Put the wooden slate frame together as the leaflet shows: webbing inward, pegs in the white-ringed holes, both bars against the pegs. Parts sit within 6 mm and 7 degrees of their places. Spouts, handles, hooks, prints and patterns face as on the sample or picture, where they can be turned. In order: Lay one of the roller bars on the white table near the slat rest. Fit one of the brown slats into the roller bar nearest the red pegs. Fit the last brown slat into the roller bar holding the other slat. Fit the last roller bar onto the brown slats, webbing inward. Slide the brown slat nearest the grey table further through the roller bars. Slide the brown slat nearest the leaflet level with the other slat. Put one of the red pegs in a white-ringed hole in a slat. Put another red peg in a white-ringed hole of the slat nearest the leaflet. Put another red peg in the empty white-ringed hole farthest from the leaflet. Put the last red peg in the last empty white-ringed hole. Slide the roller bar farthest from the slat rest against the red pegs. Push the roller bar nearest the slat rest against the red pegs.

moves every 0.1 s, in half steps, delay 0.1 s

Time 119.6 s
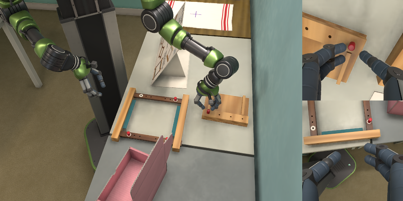C549 R430703444546587480474492404040t500471645i512528647m488528646e346640504 L544734440510600500401510504023t500520646i512481647m488480646e493652493

hold
L500508497t500498499i500501500
L500518494t500494498i500504499m500503499
L500526494t500499500i500501500m500501500
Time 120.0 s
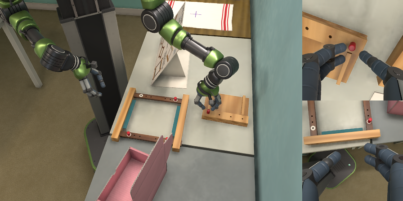C549 R430703444546587480474492404040t500471645i512528647m488528646e346640504 L544735440510600500401510504021t500519645i512481647m488481646e493652493

L499528496t500496499i500503499m500503499
L497524500t500499501i500502501m500502501
L499516501t500497501i500504501m500503501
L499508501t500497501i500504501m500504501
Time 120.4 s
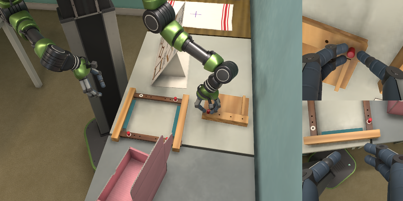C549 R430703444546587480474492404040t500471645i512528647m488528646e346640504 L544740439510600500401510504014t500516645i512485647m488483647e495652491

Lt500495500i500506500m500505500
Lt500495500i500506500m500506500
Lt500495500i500506500m500506500
Lt500499499i500502499m500501499
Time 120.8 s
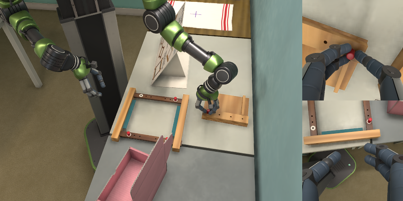C549 R430703444546587480474492404040t500471645i512528647m488528646e346640504 L544740439510600500401510504005t500511646i512490648m488488647e495651491

L500498500t500496498i500504498m500504498
L499486501t500492496i500506497m500506497
L497472500t500489495i500508496m500508496
L483458497501496499500
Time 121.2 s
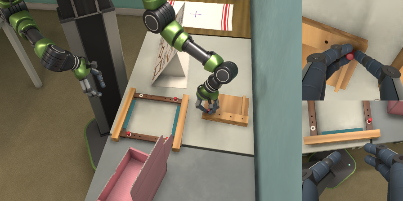C549 R430703444546587480474492404040t500471645i512528647m488528646e346640504 L544738439510599500401510504002t500509645i512492646m488489646e494652492

L460452494501490499500m500509497
L426458497501484499500i500506498
L395468506501478499500m500509497
L376480517503474497500
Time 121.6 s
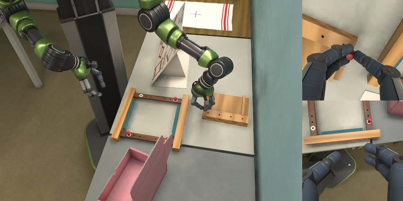C549 R430703444546587480474492404040t500471645i512528647m488528646e346640504 L534731439511599502401511496001t500509644i512493646m488489647e486653498

L369486527503470497500
L370492534501470499500
L371496541500470500500
L374500547500470500500
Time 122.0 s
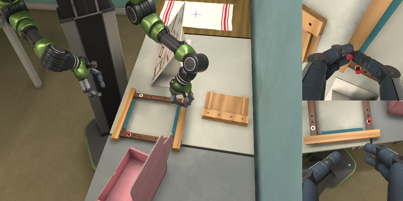C549 R430703444546587480474492404040t500471645i512528647m488528646e346640504 L512729444512599505403513479001t500509644i512493646m488489647e474653513

L376502551500470500500
L380506555500470500500
L381506560499470501500
L386508567499470501500
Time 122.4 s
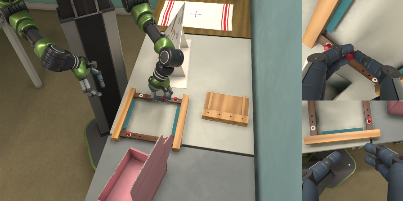C549 R430703444546587480474492404040t500471645i512528647m488528646e346640504 L490730453512599508409514462001t500509644i512493646m488489647e469648532

L390508571496470501500
L400510575494472503500
L414512572492474503500
L441518557493482504500
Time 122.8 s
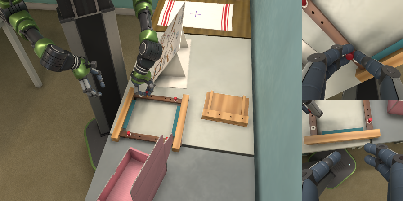C549 R430703444546587480474492404040t500471645i512528647m488528646e346640504 L472732465510599507417512446001t500509644i512493646m488489647e479641550

L465522535494488503500
L484522516
L493518504
hold
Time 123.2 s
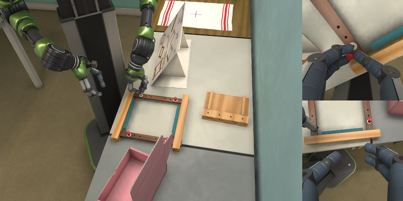C549 R430703444546587480474492404040t500471645i512528647m488528646e346640504 L468735470509599506419510442001t500509644i512493646m488489647e487639553

hold
Lt500492497i500505498m500510496
hold
hold
